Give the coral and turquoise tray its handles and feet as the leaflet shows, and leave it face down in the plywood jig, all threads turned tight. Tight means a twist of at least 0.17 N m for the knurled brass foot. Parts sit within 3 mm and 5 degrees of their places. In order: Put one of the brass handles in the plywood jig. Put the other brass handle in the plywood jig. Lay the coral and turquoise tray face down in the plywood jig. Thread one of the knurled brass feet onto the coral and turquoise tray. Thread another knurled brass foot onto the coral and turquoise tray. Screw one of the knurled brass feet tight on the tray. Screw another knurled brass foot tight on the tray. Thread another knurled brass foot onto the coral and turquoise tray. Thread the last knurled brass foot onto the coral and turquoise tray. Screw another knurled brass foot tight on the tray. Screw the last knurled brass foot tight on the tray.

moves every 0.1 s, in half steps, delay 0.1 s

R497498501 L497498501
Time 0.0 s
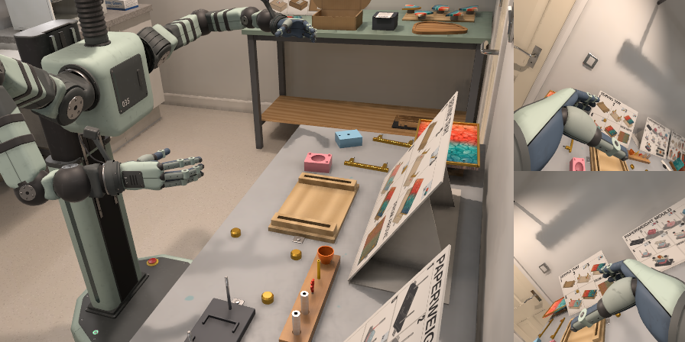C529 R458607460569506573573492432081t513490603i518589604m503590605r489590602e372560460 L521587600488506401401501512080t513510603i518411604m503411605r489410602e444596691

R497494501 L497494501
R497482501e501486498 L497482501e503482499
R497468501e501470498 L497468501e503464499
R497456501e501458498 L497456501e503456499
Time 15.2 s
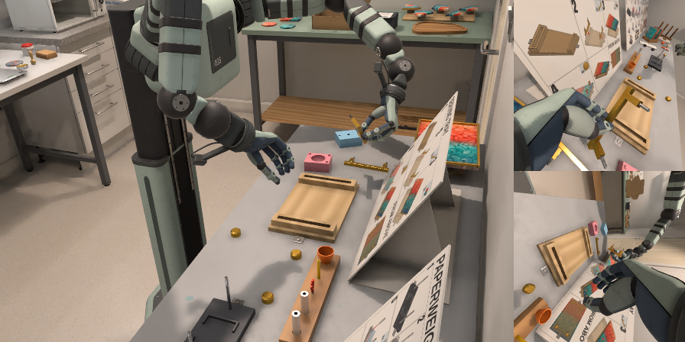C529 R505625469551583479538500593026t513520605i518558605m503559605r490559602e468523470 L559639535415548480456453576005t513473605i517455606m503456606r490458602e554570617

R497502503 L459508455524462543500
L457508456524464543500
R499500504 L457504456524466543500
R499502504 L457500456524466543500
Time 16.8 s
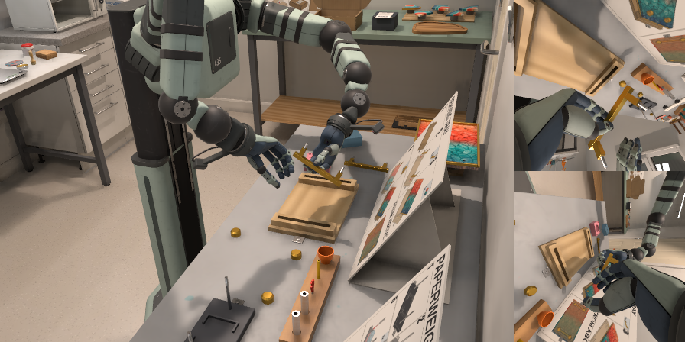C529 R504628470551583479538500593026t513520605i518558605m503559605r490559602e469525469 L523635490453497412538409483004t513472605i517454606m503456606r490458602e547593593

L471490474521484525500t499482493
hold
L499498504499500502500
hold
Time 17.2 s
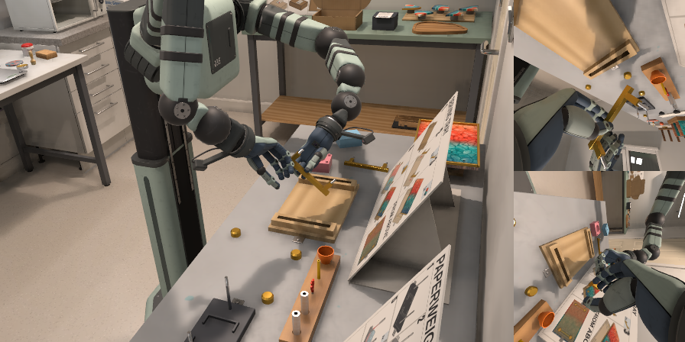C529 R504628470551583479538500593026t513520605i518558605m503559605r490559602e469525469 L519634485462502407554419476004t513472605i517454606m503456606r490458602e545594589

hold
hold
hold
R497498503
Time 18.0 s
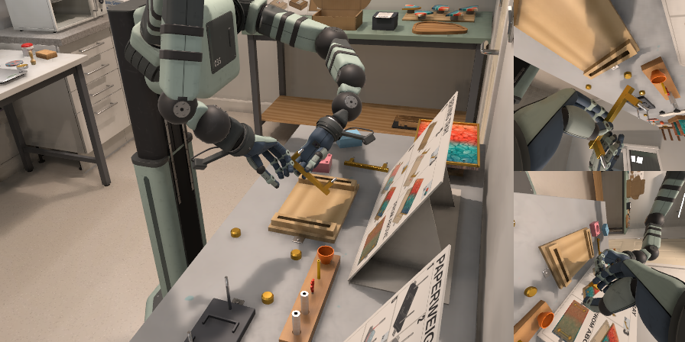C529 R504628470551583479538500593026t513520605i518558605m503559605r490559602e469525469 L519634485462501408554419477004t512472605i518455606m503455606r489457603e545594589

hold
R503500510502500505500 L499516504499502497500
R510504523507500515500 L499548504496508494500
R520508533510500523500 L500570506495512492500
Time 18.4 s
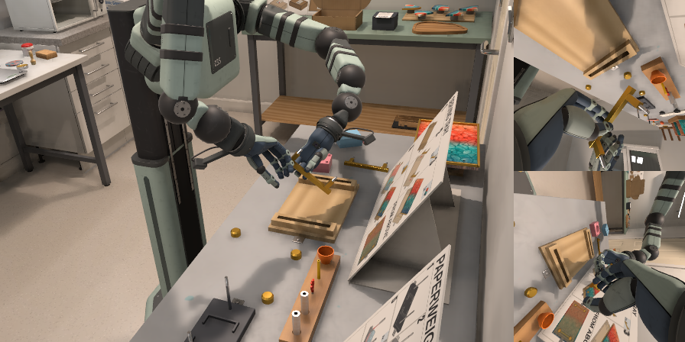C529 R504628472549585480538500593026t513520605i518558605m503559605r490559602e471524471 L519637485461501408552418476005t512473605i519455606m504456606r489457603e544595588

R521508534511502528500 L501574509495512490500
R520508533511502528500 L500564506497508492500
R518508532510500525500 L499548504500504496500
R514504525508500518500 L497528503
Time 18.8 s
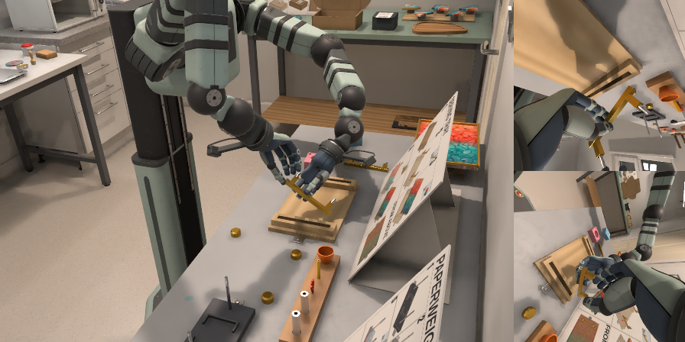C529 R509631479530594487539500592026t513520605i518558605m503559605r490559602e480524479 L519652486454501411546415475005t512473605i519455606m504456606r489457603e541599583

R505500515505500510500 Lt500481494m500506497
R500500506 L499502504
hold
hold
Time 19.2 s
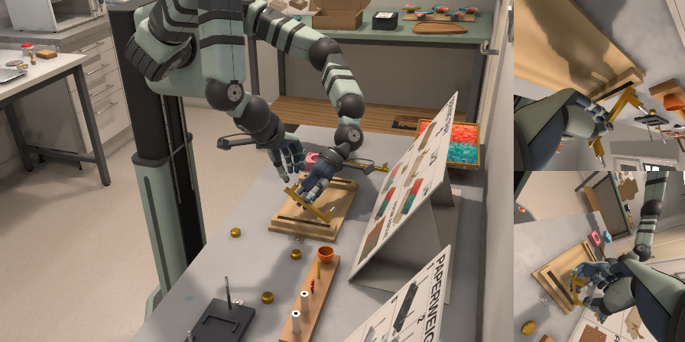C529 R510632481523597490539500592026t513520605i518558605m503559605r490559602e481524480 L519655486454502411545415474005t512473605i519455606m504456606r489457603e540600583

hold
R499498504
hold
L499496504
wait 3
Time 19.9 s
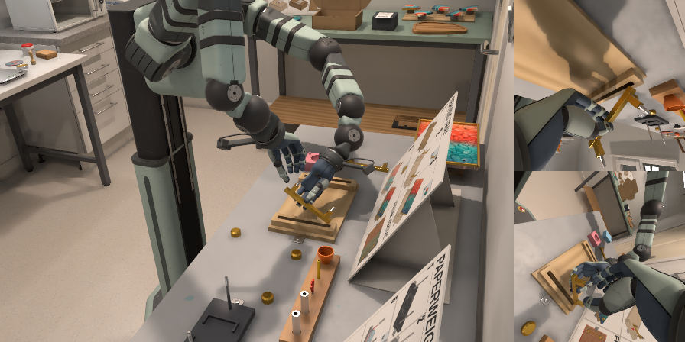C529 R510632481524597490538500592026t513520605i518558605m503559605r490559602e481524480 L519655486454502411545415474005t512473605i519455606m504456606r489457603e540600583

L497498503500504504500
L497496503503506508500
L497496503
L497498503501500503500
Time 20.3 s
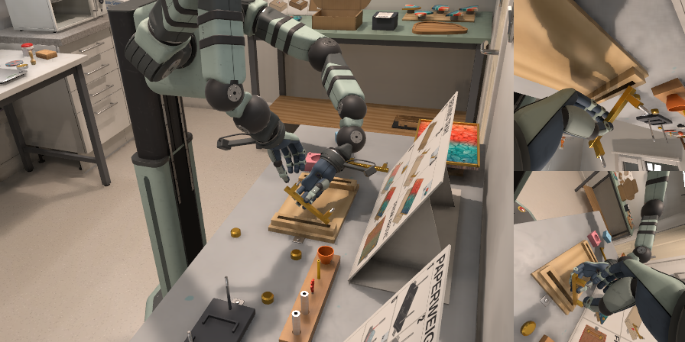C529 R510632481524597490538500592026t513520605i518558605m503559605r490559602e481524480 L519655486451502413548417472005t512473605i519455606m504456606r489457603e539599581

hold
hold
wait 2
R500502504 L499500504
R501506509 L498502506499500502500t501481493i498513494r501503499
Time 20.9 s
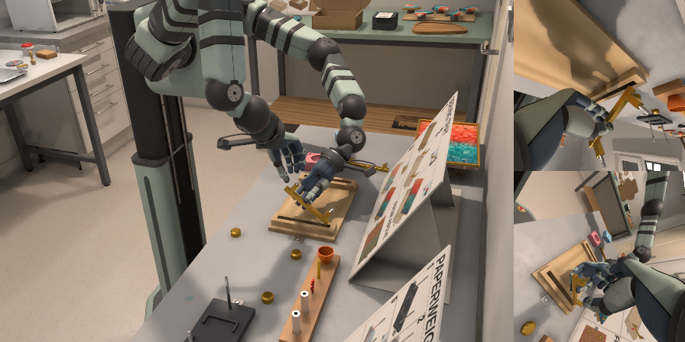C529 R510632481524597490538500592026t513520605i518558605m503559605r490559602e481524480 L519655486452502413548417472005t512473605i519455606m504456606r489457603e539599581

R502508511 L498504506
R502506511 L500504506
R503506510 L499502504
R501506509 L497500501
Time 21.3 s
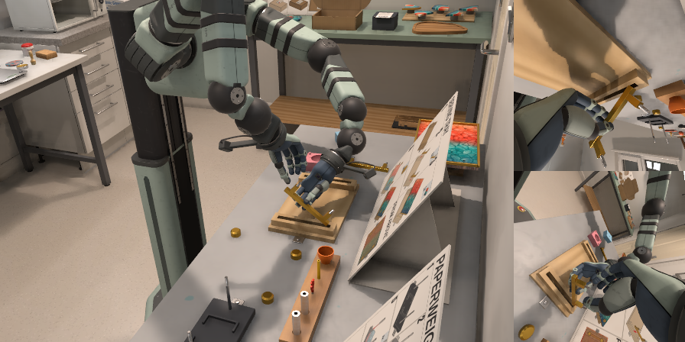C529 R511634483524597490539500592026t513520605i518558605m503559605r490559602e483525480 L519656487452501413549418472005t513473605i518456606m504456606r490458603e539600581

R501506509 L496500499
R502508511 L496500499
R502508511 L497502501
R503506510 L500506504
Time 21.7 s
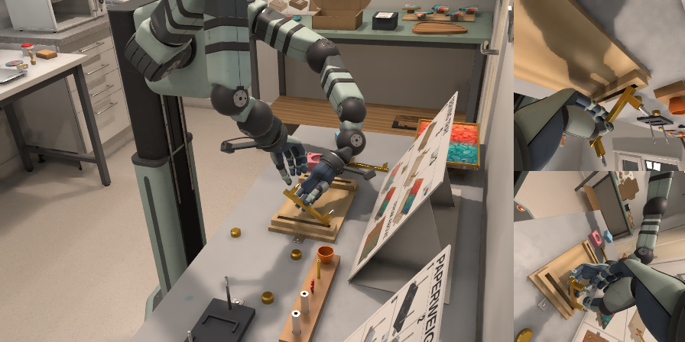C529 R511636484524597490538500592026t513520605i518558605m503559605r490559602e484527480 L518657486452501413549418472005t512473605i518456606m504456606r490458603e538600580

R503506510 L503510503
R500506511 L505512504
R500508511 L503508503
R501506509 L501504503t503480493i498509496
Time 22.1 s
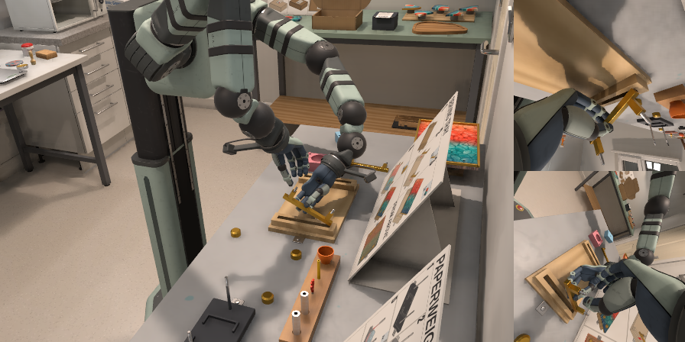C529 R512637486524597490538500592026t513520605i518558605m503559605r490559602e486528480 L519659486451501413549418472005t510474605i518458605m504455606r490456604e537601579

R502504505
hold
hold
L503500503t505479493i501508497r501505498
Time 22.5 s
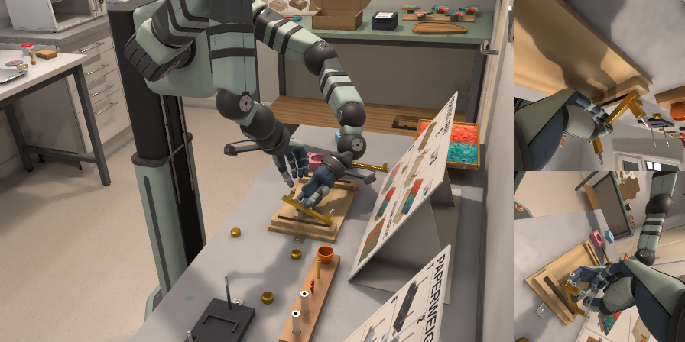C529 R512638487524597490538500592026t513520605i518558605m503559605r490559602e486529480 L519659486451501413549418472005t510474605i516457605m504455606r489456604e537601579

L503498503
L501490503
R499498502 L501482503
L499478504t505480493i498509496r500504498
L496478505
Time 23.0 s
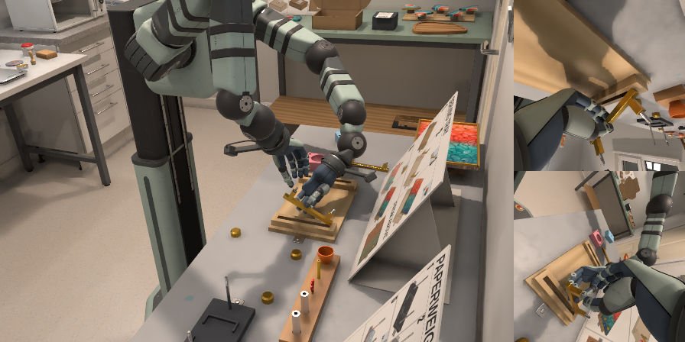C529 R512638487524597490538500592026t513520605i518558605m503559605r490559602e486529480 L519657486452501412549417472005t512474605i519456606m504455606r490458603e538600580

L496484505i498512495
L497492503
hold
L497496501t501481494r500499500
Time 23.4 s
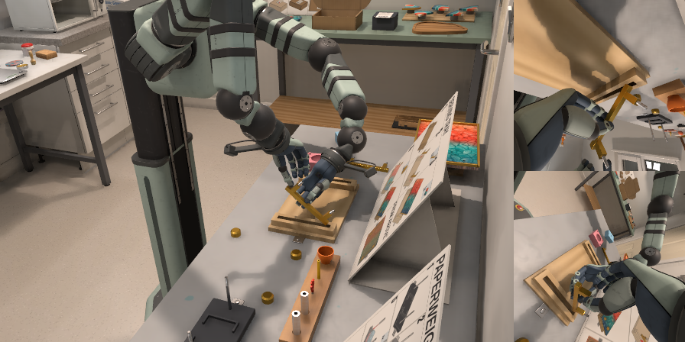C529 R512638487524597490538500592026t513520605i518558605m503559605r490559602e486528480 L519655486452501412549418472004t514472605i516455606m504456606r490460602e539599581

hold
hold
hold
L499498504494504493500
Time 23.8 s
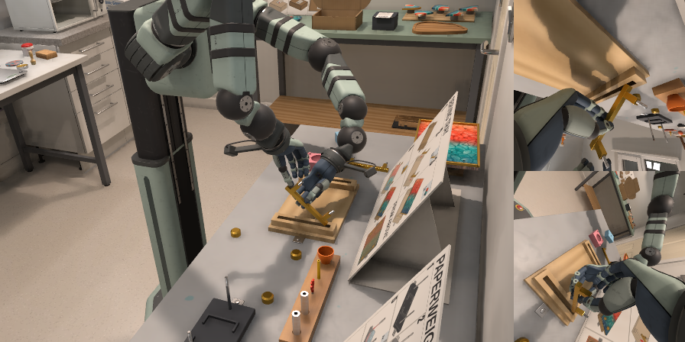C529 R512638487524597490538500592026t513520605i518558605m503559605r490559602e486528480 L519655486452501413549418472004t514472605i516454606m504456606r490459602e539599581

L499500502487508489500
L499498502490506492500
L497498501t500482493r500501499
L499498502
